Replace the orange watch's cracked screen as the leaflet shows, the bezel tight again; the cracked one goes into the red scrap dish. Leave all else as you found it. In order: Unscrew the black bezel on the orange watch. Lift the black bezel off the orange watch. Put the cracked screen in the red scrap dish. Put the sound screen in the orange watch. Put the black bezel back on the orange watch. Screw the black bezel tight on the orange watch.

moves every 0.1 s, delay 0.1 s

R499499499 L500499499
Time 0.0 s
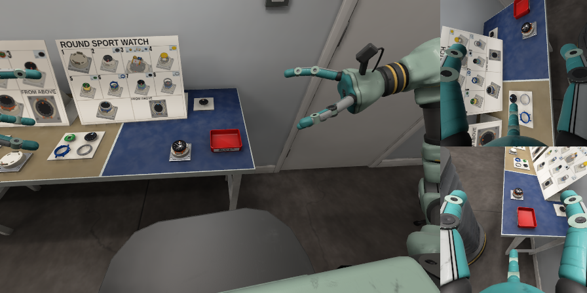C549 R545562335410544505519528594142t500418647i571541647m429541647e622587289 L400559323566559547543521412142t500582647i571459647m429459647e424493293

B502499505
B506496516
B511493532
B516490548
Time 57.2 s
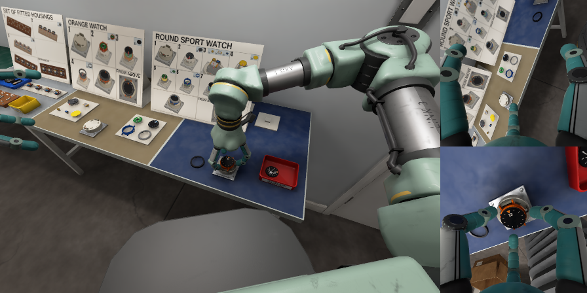C551 R508612328500600500525500403055t500464646i531518646m469518646e577537327 L403562318565559547544521413142t500582647i571459647m429459647e427496288

R496490500500481500500
R494493501500474500500
R492495501500467500500
R491496502500463500500
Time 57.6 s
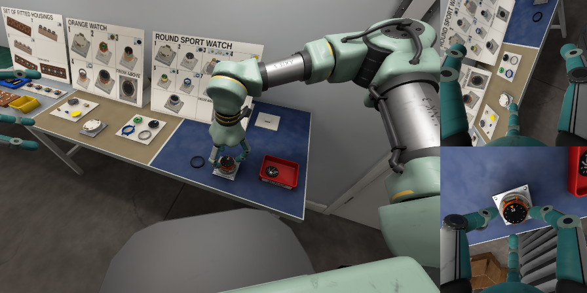C551 R507609328500600500544500410055t500464646i531518646m469518646e575534327 L403562318565559547544521413142t500582647i571459647m429459647e427496288

R490496502500459500500
R490497502500457500500
R490497502500457500500
R490498503500456501500
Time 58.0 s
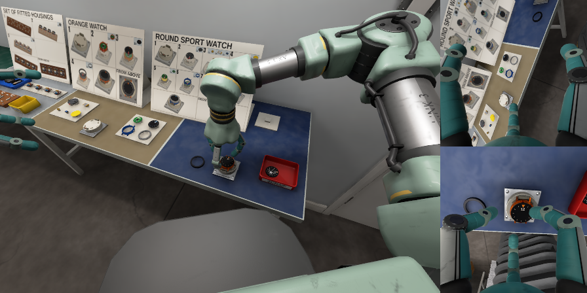C551 R503609329500600500577499437055t500464646i531518646m469518646e571532327 L403562318565559547544521413142t500582647i571459647m429459647e427496288

R490498502500456501500
R490498502500456501500
R490498502501457500500
R489499502501457500500
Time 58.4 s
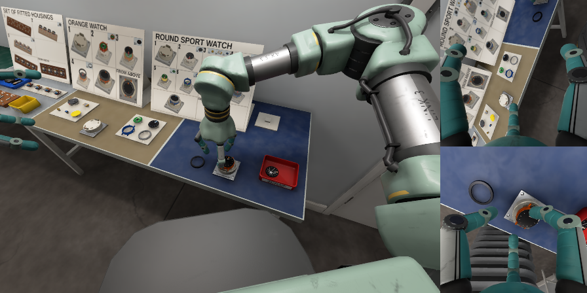C549 R497610335500600500598500478055t500464646i531518646m469518646e565531332 L400563324566559547543521412142t500582647i571459647m429459647e425497294

R489499502500456500500
R489499502500456500500
R490499502500456500500
R490500503500456500500
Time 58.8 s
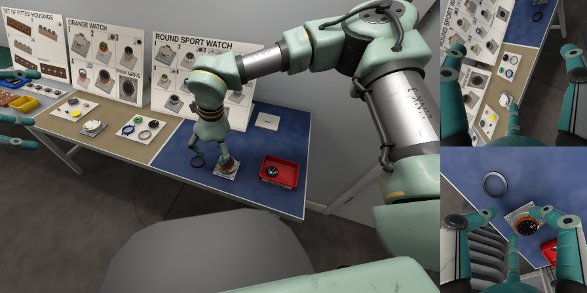C549 R494610336500600500597500524055t500464646i531518646m469518646e560530332 L400563324566559547543521412142t500582647i571459647m429459647e425497294

R489500502500456500500
R489500502500456500500
R489500502500457501500
R489501502500457501500
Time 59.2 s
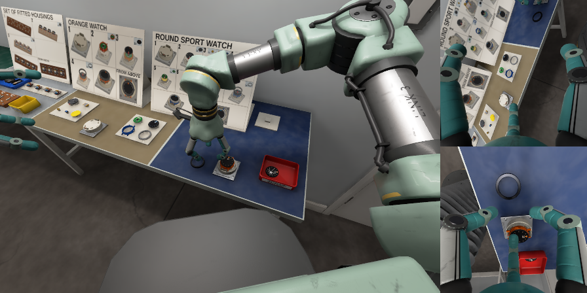C549 R490610337500600500576500565055t500464646i531518646m469518646e556529332 L400563324566559547543521412142t500582647i571459647m429459647e425497294

R490501502500456501500
R490502502500456500500
R490502502500456500500
R490502502500457500500
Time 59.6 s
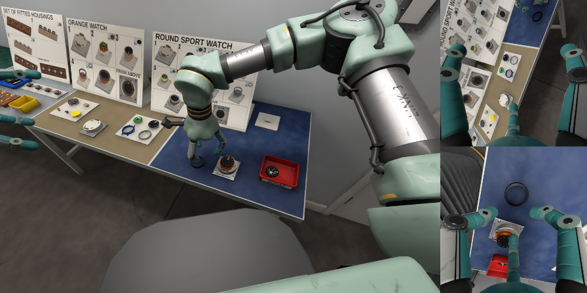C549 R487611338500600500538500593055t500464646i531518646m469518646e553529332 L400563324566559547543521412142t500582647i571459647m429459647e425497294

R490502501500458500500
R490503501500459500500
R491504501500462500500
R492505501500466500500
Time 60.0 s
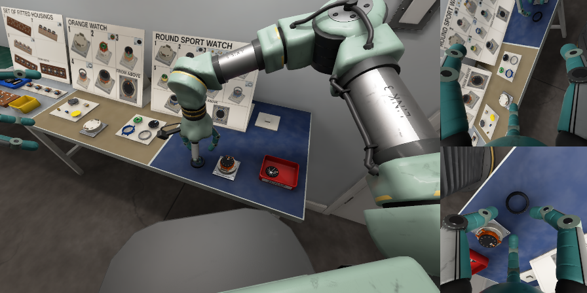C549 R483612339500600500494500600055t500464646i531518646m469518646e549529332 L400563324566559547543521412142t500582647i571459647m429459647e425497294

R494505501500472500500
R495505501500478501500
R497505500500484501500
R498505499500488500500
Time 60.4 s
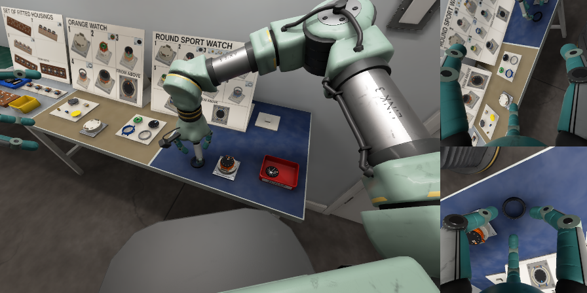C549 R481614339500600500465500594055t500464646i531518646m469518646e547530332 L400563324566559547543521412142t500582647i571459647m429459647e425497294

R499504499
R500502499
hold
hold
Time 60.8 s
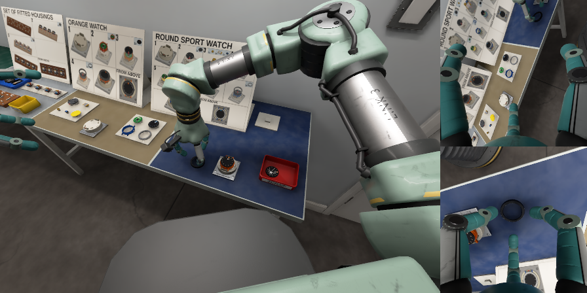C549 R480615339501600500457501590055t500464646i531518646m469518646e546531332 L400563324566559547543521412142t500582647i571459647m429459647e425497294

hold
hold
hold
R502499500
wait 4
R502504498
R502509498
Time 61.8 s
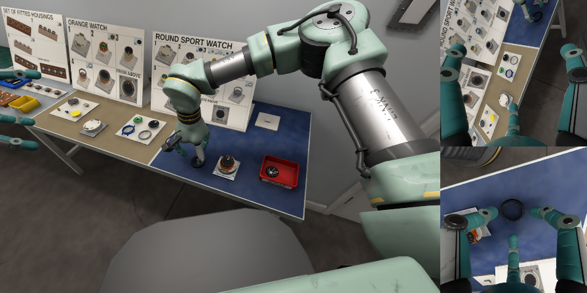C549 R481615340500600500457501590055t500464646i531518646m469518646e546531332 L400563324566559547543521412142t500582647i571459647m429459647e425497294

R502516498
R502518499
R501517499
R501513499
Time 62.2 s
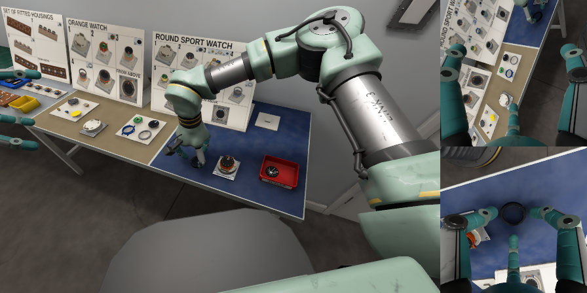C549 R481620339501600500457501590055t500464646i531518646m469518646e545534333 L400563324566559547543521412142t500582647i571459647m429459647e425497294

R501508499
hold
hold
hold
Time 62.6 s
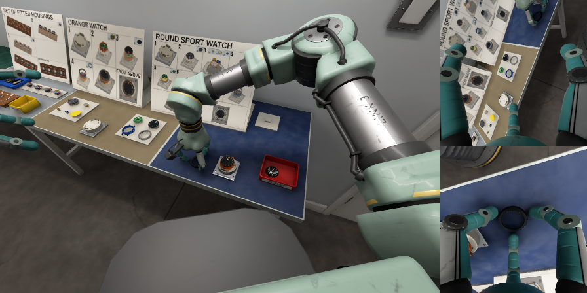C549 R481623339500600500457501590055t500464646i531518646m469518646e545536333 L400563324566559547543521412142t500582647i571459647m429459647e425497294

hold
Rt500504500i496497500m504498500
hold
Rt500504500
Rt500504500i496498500m504498500
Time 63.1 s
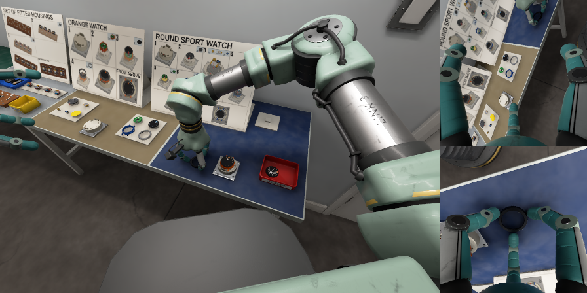C549 R481623339500600500457501590047t500468646i527516646m472516646e545536333 L400563324566559547543521412142t500582647i571459647m429459647e425497294

Rt500504500i496498500m504498500
Rt500504500i496498500
Rt500501500i499499500m501500500
Rt500505498i493496497m507496497
hold
Rt500506498i493495497
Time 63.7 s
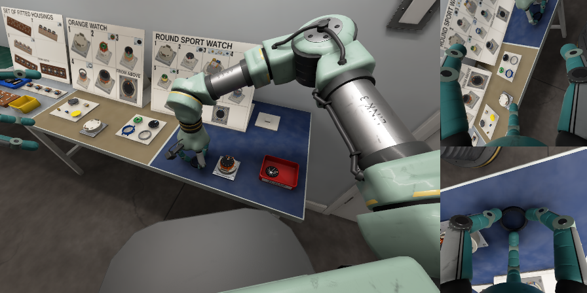C549 R481623339500600500457501590040t500471646i524514646m476514645e545536333 L400563324566559547543521412142t500582647i571459647m429459647e425497294

Rm505497499
Rt500504499i495497499m505497499
Rt500504500i494497499m505497499
Rt500504499i493496498m507496498
Rt500504499i492496497m508496497
Rt500505498i491495496m509495496
Ri490494496m510494496
Rt500506498i489494496m511494496
Rt500507497i488493495m512493495
Rt500508497i487493494m513493494
Rt500509496i486492493m514492493
R502500498t500510496i485492493m515492493
R502496498i484491492m516491492
R503490498
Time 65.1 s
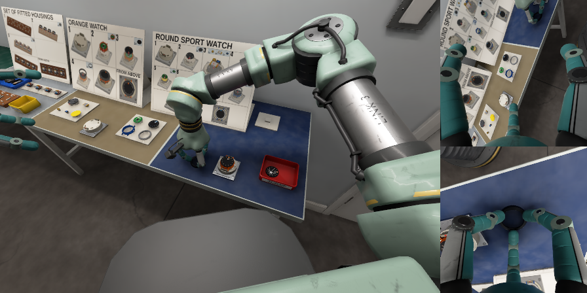C549 R481622340500600500457500590033t500476645i522512645m478512645e545536333 L400563324566559547543521412142t500582647i571459647m429459647e425497294

R504481498
R509473497501499501500
R517469495500498501500
R529469492500496500500
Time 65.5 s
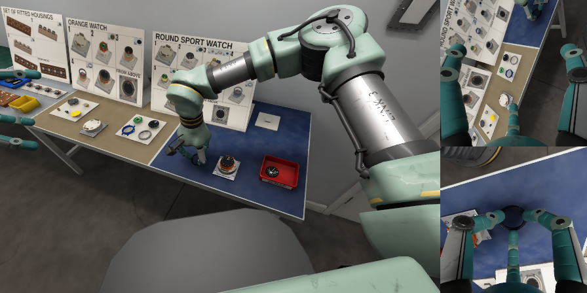C549 R483616339500600500457500590033t500476645i521512645m478512645e548531332 L400563324566559547543521412142t500582647i571459647m429459647e425497294

R540473490500494500500
R547480488500494500500
R548487488500494500500
R543494489500494500500
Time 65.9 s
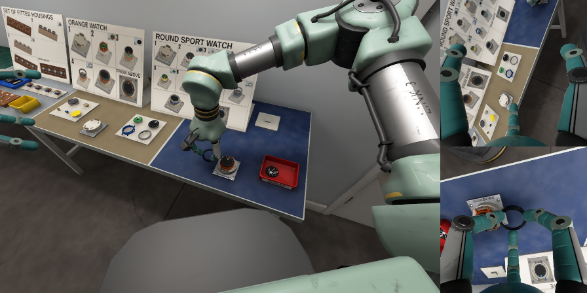C549 R496609336500600500451500587033t500476645i521512645m478512645e562525330 L400563324566559547543521412142t500582647i571459647m429459647e425497294

R536499491500495500500
R526504492
R516507495
R508507497
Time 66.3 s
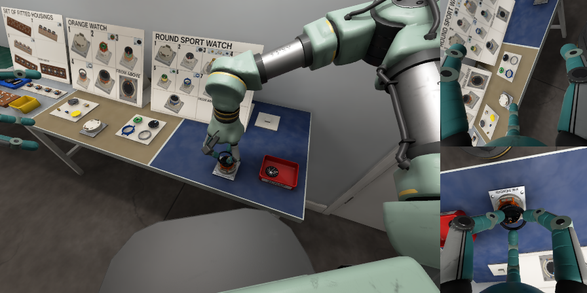C551 R507609329500600500447500585033t500476645i521512645m478512645e573523324 L403562318565559547544521413142t500582647i571459647m429459647e427496288

hold
hold
hold
hold
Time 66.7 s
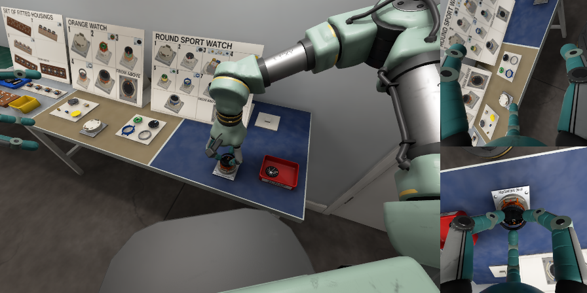C551 R508610329500600500447500585033t500476645i521512645m478512645e573524324 L403562318565559547544521413142t500582647i571459647m429459647e427496288

R500501498
R500502498
R500502498500499500500
hold
hold
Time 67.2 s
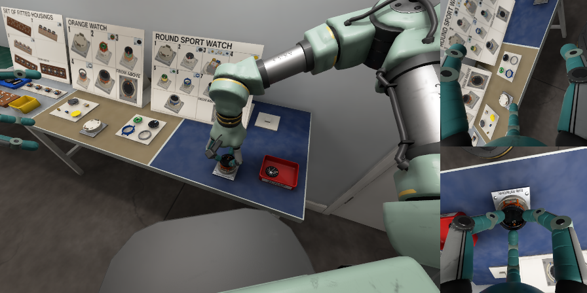C551 R508611328500600500447500585033t500476645i521512645m478512645e573525324 L403562318565559547544521413142t500582647i571459647m429459647e427496288

R500499499500500500500
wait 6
R501500499
R501501499
R501503499
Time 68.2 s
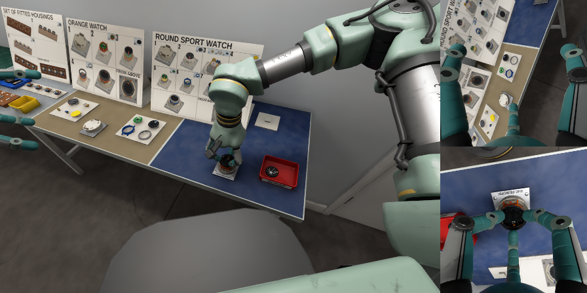C551 R508611328500600500447500585033t500476645i521512645m478512645e573525325 L403562318565559547544521413142t500582647i571459647m429459647e427496288

R501503499
R501503499
hold
hold
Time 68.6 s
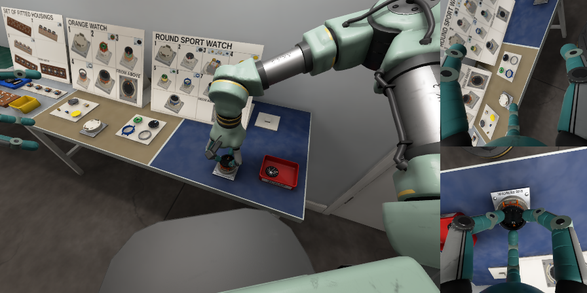C551 R508612328500600500447500585033t500475645i522511645m478512645e573525325 L403562318565559547544521413142t500582647i571459647m429459647e427496288

hold
R501500499
R501498499
R501496499
R501494499
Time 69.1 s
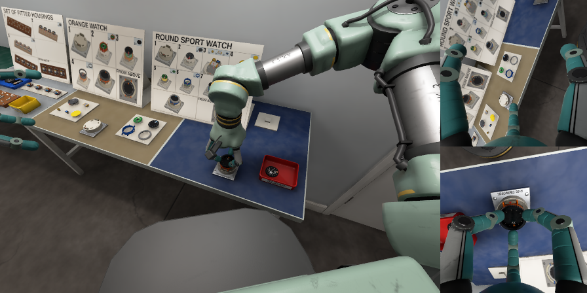C551 R508612329500600500447500584033t500475645i522511645m478512645e573525325 L403562319565559547544521413142t500582647i571459647m429459647e427496289

R501493499
hold
hold
hold
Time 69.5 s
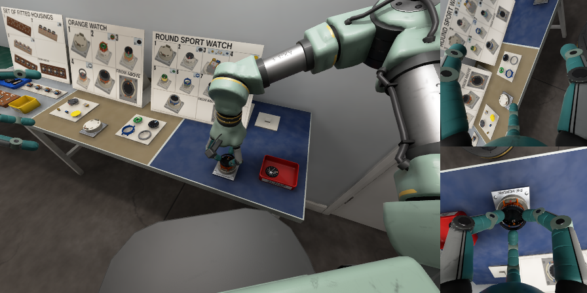C551 R508610328500600500447500584033t500475645i522511645m478512645e573524324 L403562318565559547544521413142t500582647i571459647m429459647e427496288

hold
R500501500
R501503500
R501503500
hold
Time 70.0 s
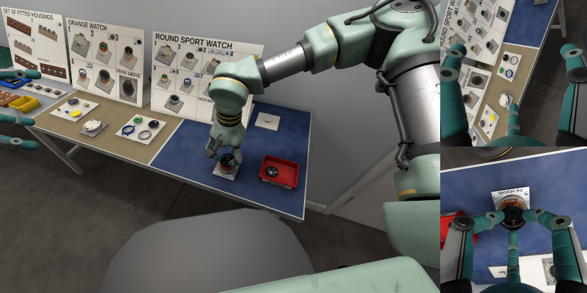C551 R508611329500600500447500585033t500475645i522511645m478512645e573525324 L403562318565559547544521413142t500582647i571459647m429459647e427496288

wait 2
R500500499
R500502499
R500503499
R501504499
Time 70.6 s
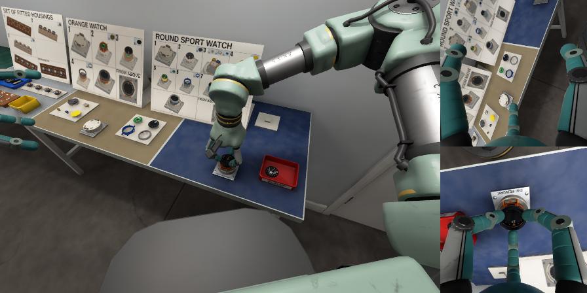C551 R508612329500600500447500585033t500475645i522511645m478512645e573525325 L403562318565559547544521413142t500582647i571459647m429459647e427496288

hold
R501501499
hold
hold
R501500500500514500500t500510496i485492493m514493494
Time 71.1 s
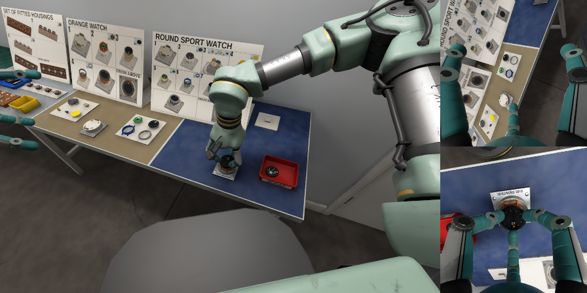C551 R508612329500600500447500585033t500475645i522511645m478512645e573526325 L403562318565559547544521413142t500582647i571459647m429459647e427496288

R501500500500529500500t500509496i486493494
R501500500500548500500i487494494m513494495
R502500499500562500500t500508497m512494495
R502500499500571500500i488494495e503508502
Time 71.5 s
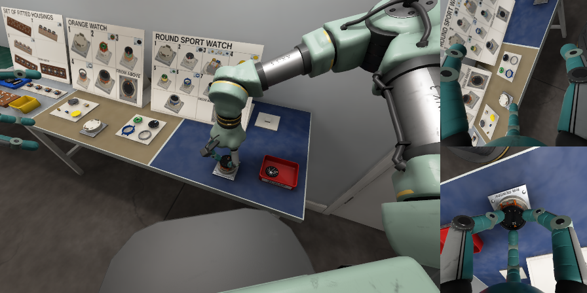C551 R508613329500600500475500597033t500475645i522511645m478512645e573527325 L403562318565559547544521413142t500582647i571459647m429459647e427496288

R502500499500575500500m511494495
R502500499501577500500t500507497
R502500498501578500500
R502500498501578500500
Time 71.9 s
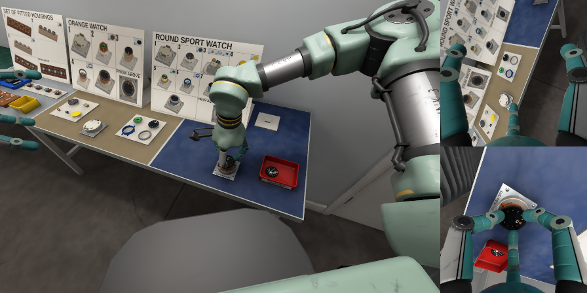C551 R508613329500600500550500586033t500475645i522511645m478512645e574530326 L403562318565559547544521413142t500582647i571459647m429459647e427496289

R502500498500578500500
R501500498500578500500
R501500498500579500500
R501500497500579500500
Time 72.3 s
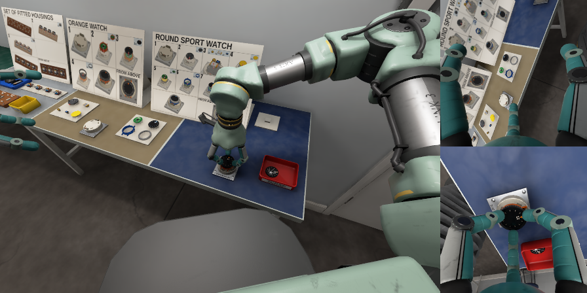C551 R509613329500600500598500522033t500475645i522512645m478512645e576533326 L403562318565559547544521413142t500582647i571459647m429459647e427496289

R501500497501578500500
R500500497501578500500
R500500498500578500500
R500500498500578500500
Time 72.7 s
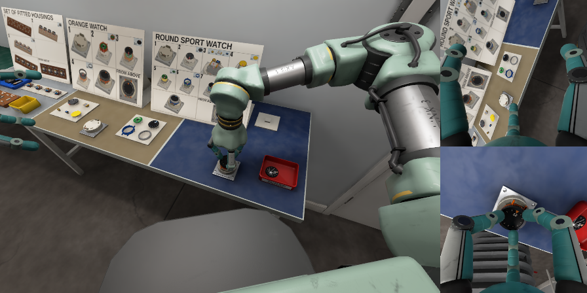C551 R509613328500600500582500443033t500475645i522511646m478512645e577538327 L403562318565559547544521413142t500582647i571459647m429459647e427496289

R499500498500578500500
R499500498500578500500
R499500499500578500500
R499500499500578500500
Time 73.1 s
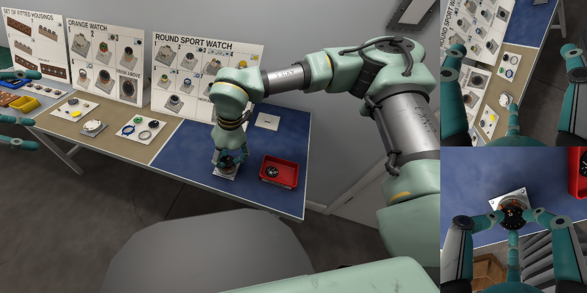C551 R508613328500600500514500401033t500475645i522511646m479512645e578544328 L403562318565559547544521413142t500582647i571459647m429459647e427496289

R499500499500576500500
R499500499500569500500
R500500499500557500500
R500500499500539500500e501507500
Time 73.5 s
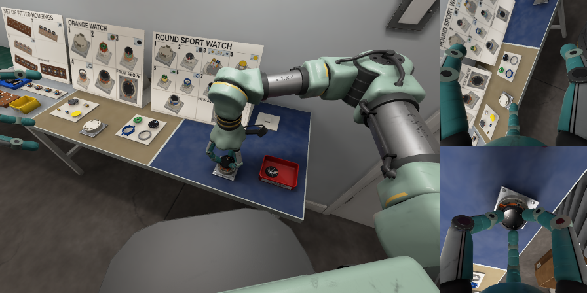C551 R508613328500600500440500420033t500475645i522511646m479512645e578549328 L403562318565559547544521413142t500582647i571459647m429459647e427496288

Le500503502
hold
hold
hold
